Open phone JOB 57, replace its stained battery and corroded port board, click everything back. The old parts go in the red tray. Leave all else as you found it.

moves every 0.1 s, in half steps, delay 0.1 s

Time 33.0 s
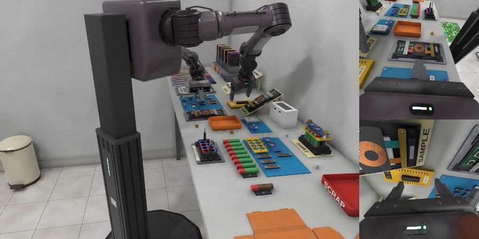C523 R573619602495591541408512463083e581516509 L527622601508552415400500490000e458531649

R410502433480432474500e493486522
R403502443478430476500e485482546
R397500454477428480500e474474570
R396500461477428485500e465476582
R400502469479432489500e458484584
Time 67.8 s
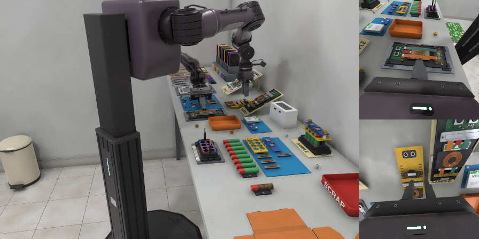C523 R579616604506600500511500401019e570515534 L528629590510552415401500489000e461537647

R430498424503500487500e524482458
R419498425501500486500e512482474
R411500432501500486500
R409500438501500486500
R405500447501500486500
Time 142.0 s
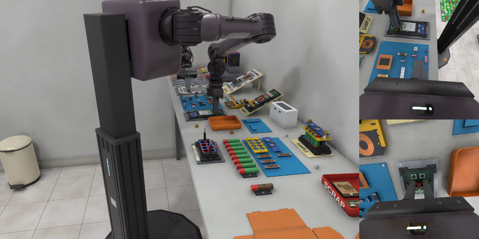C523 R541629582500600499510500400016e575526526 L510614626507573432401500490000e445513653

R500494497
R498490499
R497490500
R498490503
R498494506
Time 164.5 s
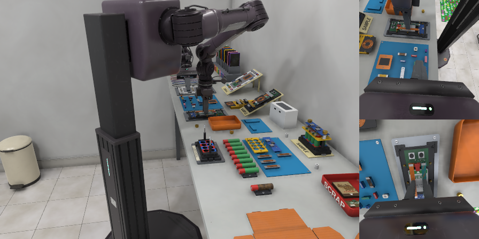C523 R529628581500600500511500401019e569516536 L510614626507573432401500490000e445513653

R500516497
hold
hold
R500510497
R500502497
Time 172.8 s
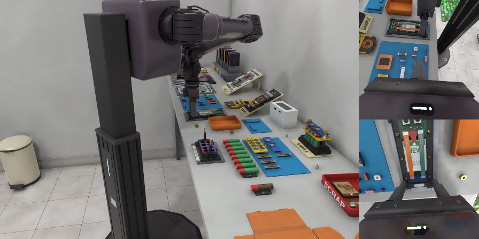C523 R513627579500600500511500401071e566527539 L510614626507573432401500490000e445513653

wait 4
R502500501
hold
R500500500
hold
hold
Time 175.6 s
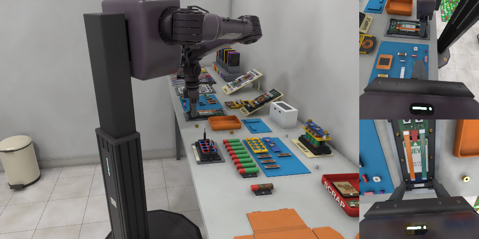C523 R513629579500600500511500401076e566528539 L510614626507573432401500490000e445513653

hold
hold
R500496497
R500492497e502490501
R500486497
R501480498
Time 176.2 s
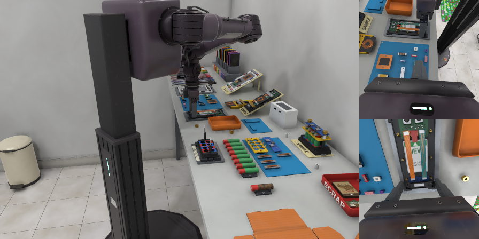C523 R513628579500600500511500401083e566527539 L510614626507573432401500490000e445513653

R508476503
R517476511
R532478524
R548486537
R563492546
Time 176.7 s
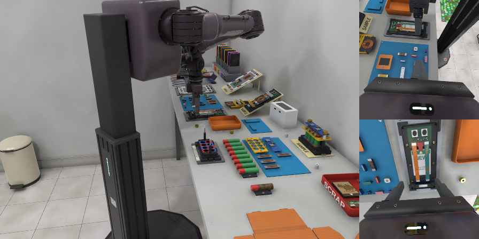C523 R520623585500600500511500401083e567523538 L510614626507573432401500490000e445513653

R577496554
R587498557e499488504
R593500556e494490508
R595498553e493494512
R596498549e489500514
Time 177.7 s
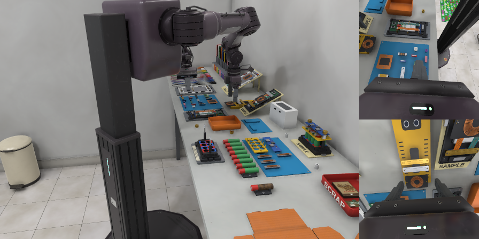C523 R571623611499600499511499401083e562522544 L510614626507573432401500490000e444513653

R557506508
R536512502
R518516499
R506516495
R500516493
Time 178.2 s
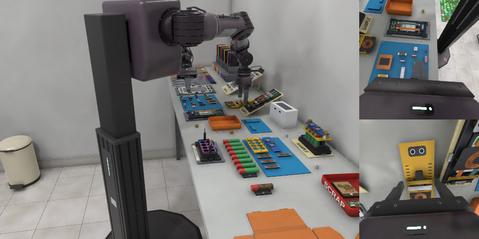C523 R581626613500600499511500401083e558526547 L510614626507573432401500490000e444513653

R499510494
R498504496
hold
hold
hold
hold
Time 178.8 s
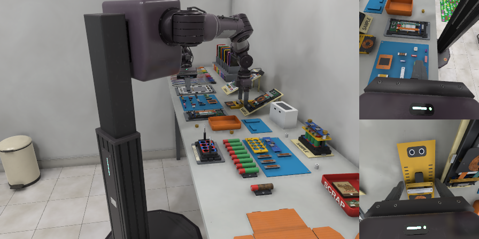C523 R581628613500600500511500401083e558527548 L510614626507573432401500490000e444513653

hold
R498498493
hold
R498498493
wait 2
R499498494502500501460
R499498494502500501460
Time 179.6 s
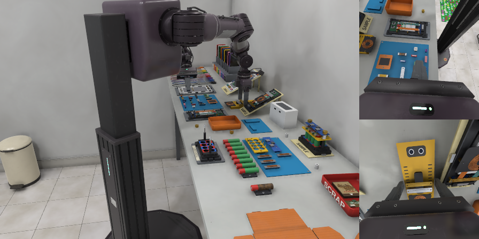C523 R581628613500600500511500401083e559527547 L510614626507573432401500490000e444513653

R499498494500500500460
hold
hold
R498498496501500498460
R498498496501500498490
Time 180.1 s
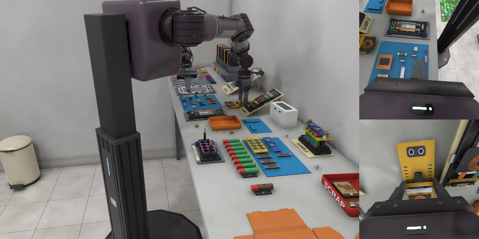C523 R581628613500600500511500401071e559527547 L510614626507573432401500490000e444513653

R499494494500500500490
R498490493500500500490
R496486495
R492482494
R480480493
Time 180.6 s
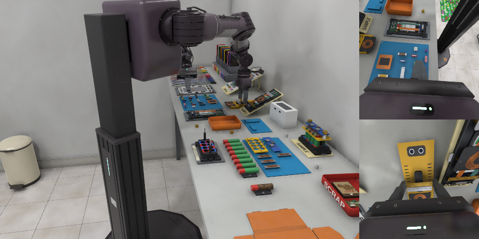C523 R580625613500600500511500401071e560525546 L510614626507573432401500490000e444513653

R466480489
R445486483
R426492478
R411496472
R402498463
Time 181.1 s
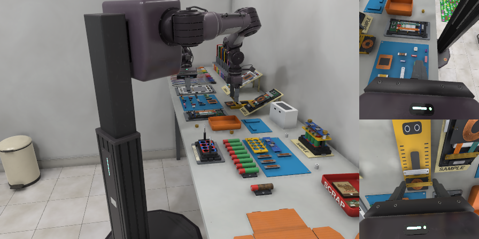C523 R563622609501600500511500401071e565521540 L510614626507573432401500490000e444513653

R398498452e512494484
R400498446499500502500
R403498443
R405500437
R412500435
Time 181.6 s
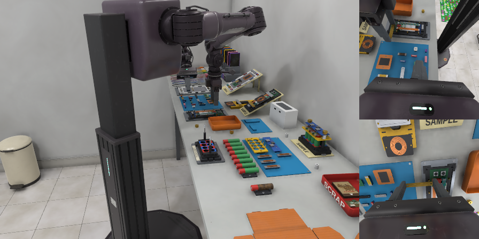C523 R536622595500600500511500401071e569521536 L510614626507573432401500490000e444513653

R417500434
R429504441e499508502
R445506450
R462510464
R475512476
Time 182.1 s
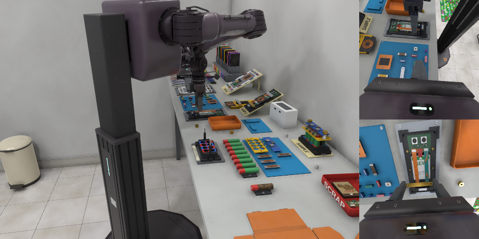C523 R519624581500600500511500401071e569524536 L510614626507573432401500490000e445513653

R485514486
R495512494
R500508497
hold
hold
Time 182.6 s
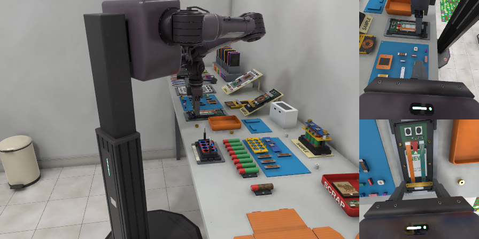C523 R517627579500600500511500401071e568526536 L510614626507573432401500490000e445513653

hold
hold
hold
hold
hold
hold
R500500500
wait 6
R500500497
R500502497
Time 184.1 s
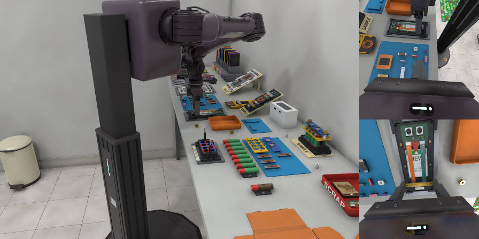C523 R517627580500600500511500401071e568526537 L510614626507573432401500490000e445513653

R500504497
R500506497
R500506497
R501504496
hold
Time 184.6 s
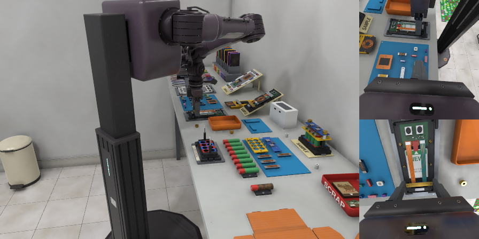C523 R518628580500600500511500401071e568527537 L510614626507573432401500490000e445513653

R500500497
hold
hold
hold
R500500497500502500511
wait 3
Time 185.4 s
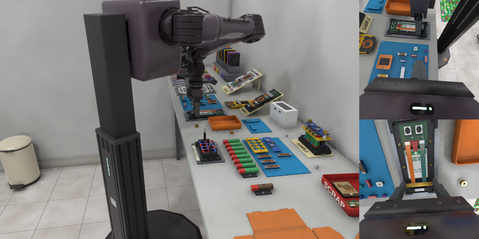C523 R518628580500600500510500401071e568527537 L510614626507573432401500490000e445513653

hold
hold
R501496498
R501492498
R500488497
R500482497
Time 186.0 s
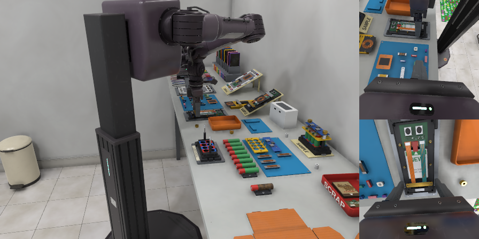C523 R518628580500600500510500401082e568526536 L510614626507573432401500490000e445513653

R506478502
R517478508
R533482516
R549488525
R566494536
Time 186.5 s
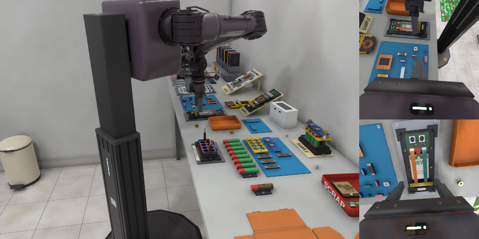C523 R523623583500600500510500401082e570523534 L510614626507573432401500490000e445513653

R580498544e504486495
R591498549e502486501
R595498550e496492505
R597498552e493498512
R597500552e487502523
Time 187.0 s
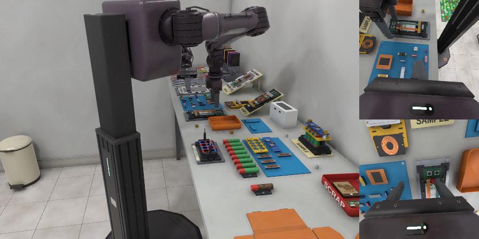C523 R547622596500600499510499401082e570520534 L510614626507573432401500490000e444513653

R592498551e480504530
R586498549e472506536
R574500539
R560502531
R540508520
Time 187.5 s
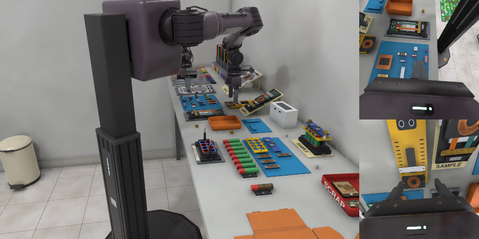C523 R570623609499600499510499401082e563522542 L510614626507573432401500490000e444513653

R523512510
R510516503
R504516498
R500514497
R498508496
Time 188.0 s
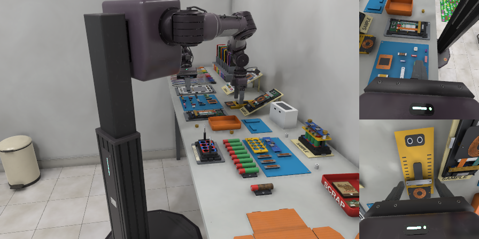C523 R575627612500600500510500401082e560526545 L510614626507573432401500490000e444513653

R498504496
hold
hold
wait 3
R499496494
hold
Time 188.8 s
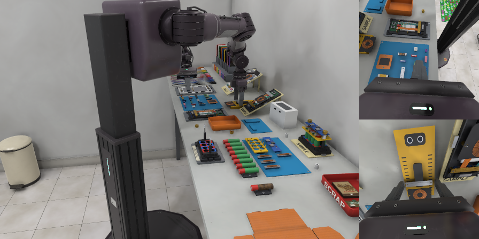C523 R575628612500600500510500401082e560526545 L510614626507573432401500490000e444513653

R499498494
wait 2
R498498496500498500460
R498498496500498500460
R499498494501500498460
R499498494501500498460
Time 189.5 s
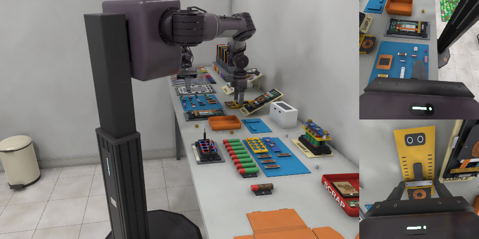C523 R575628612500600500511500401071e561526545 L510614626507573432401500490000e444513653

R498498496502500501490
R498498496502500501490
R498496496500500500490
R498494496
R498488496
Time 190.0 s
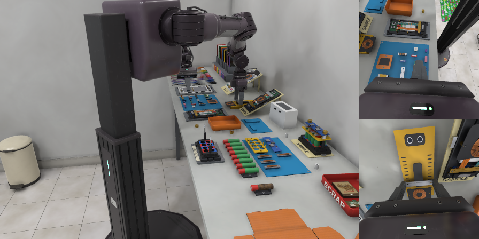C523 R575627612500600500511500401071e561525545 L510614626507573432401500490000e444513653

R496484495
R487480490
R477480485
R461482475
R441490465
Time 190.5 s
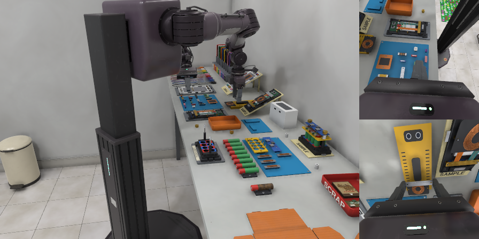C523 R570623610500600500511500401071e565522541 L510614626507573432401500490000e444513653

R429494451
R422496437e527492465 Le508504499
R422498427e527492465
R427500421
R438502427
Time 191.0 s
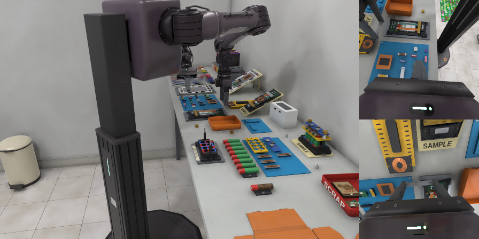C523 R550622593501600501511501401071e572519530 L510614626507573432401500490000e444513653

R450508437499500502500
R465512450
R479512469
R489512481
R495512491
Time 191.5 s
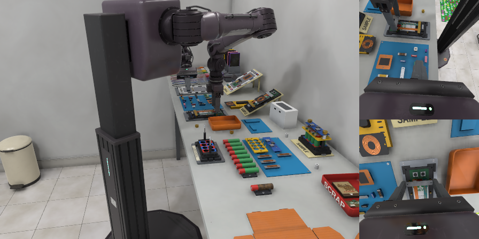C523 R541625582500600500511500401071e575522526 L510614626507573432401500490000e444513653

R498510496
hold
hold
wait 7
R500500500
hold
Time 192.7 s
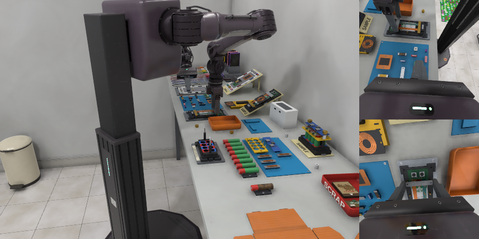C523 R541627582500600500511500401071e575523526 L510614626507573432401500490000e444513653

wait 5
R501500496
R501502496
R500504497
R501504498500502500500
R500506497
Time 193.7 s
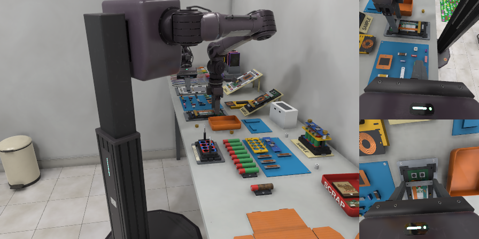C523 R541628582500600500511500401071e575523526 L510614626507573432401500490000e444513653

R500506497
hold
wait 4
R500500497500500500512
hold
hold
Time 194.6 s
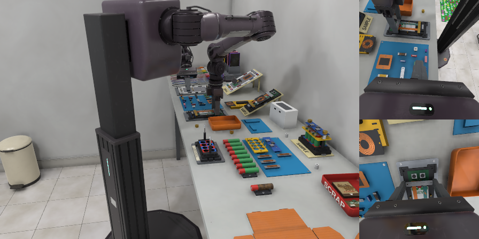C523 R541628582500600500510500401071e574524526 L510614626507573432401500490000e444513653

hold
hold
hold
hold
R500494497
R500490497
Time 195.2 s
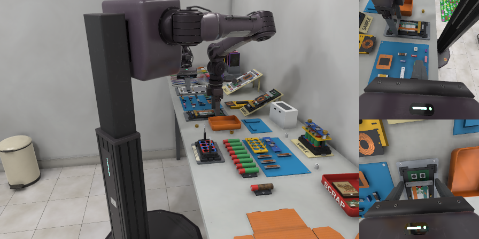C523 R541628582500600500510500401083e574524526 L510614626507573432401500490000e444513653

R500486497
R500482500
R505482506
R512486517
R521492531
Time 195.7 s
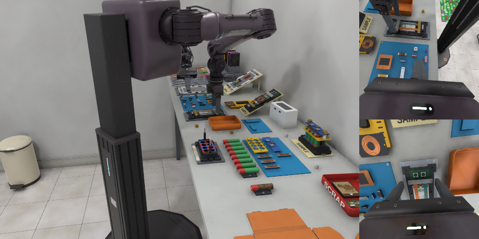C523 R543624584500600500510500401083e574522527 L510614626507573432401500490000e444513653

R533496548e484496531
R543498566e477494543
R547498574 Le507498500
R547498574
R541502562
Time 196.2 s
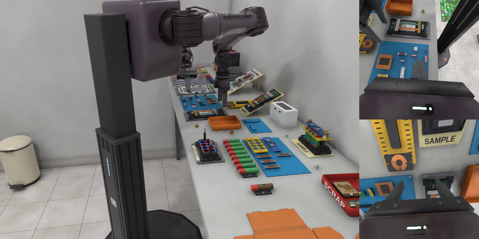C523 R554624603500600499510500401083e567521538 L510614626507573432401500490000e444513653

R531510544
R521514529
R510520513
R505520504
R501516498
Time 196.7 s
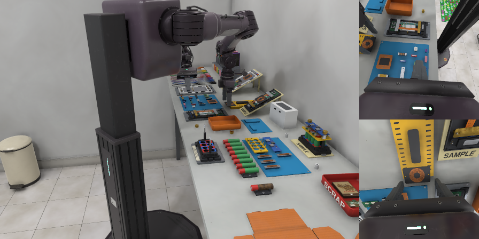C523 R559629610500600500510500401083e562525544 L510614626507573432401500490000e444513653

R500510497
R500504497
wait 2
R498498496500500500460
R501498496500500500460
R500498497500500500460
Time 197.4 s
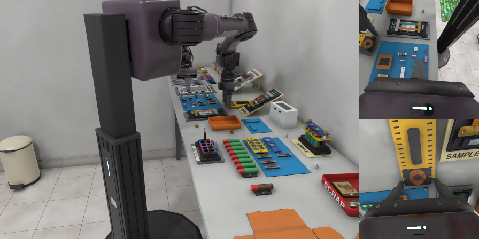C523 R559630610500600500510500401083e562526544 L510614626507573432401500490000e444513653

hold
R498498496502500501460
R499498494502500501490
R501498496500500500490
R500496497501500498490
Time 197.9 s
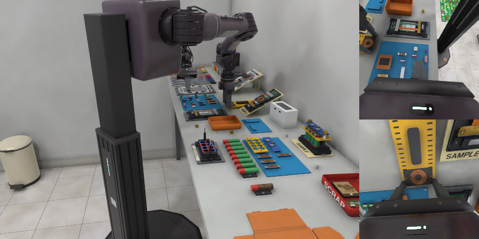C523 R559630610500600500510500401071e562526544 L510614626507573432401500490000e444513653

R497492498
R496484495500500500500
R495478491
R483476482
R472480471
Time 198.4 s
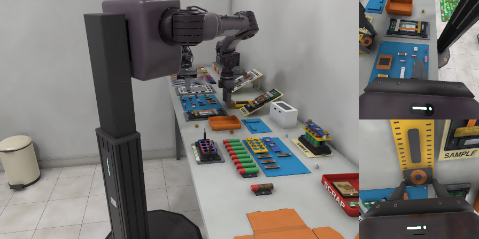C523 R559627610500600500510500401071e563524543 L510614626507573432401500490000e444513653

R456484459
R440490446
R427496434
R421498429
R421498429
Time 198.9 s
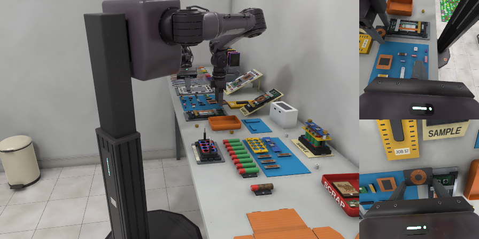C523 R543624596500600500510500401071e570522534 L510614626507573432401500490000e444513653

R427500434e506502492
R440502444
R451504455
R468506470
R481510483
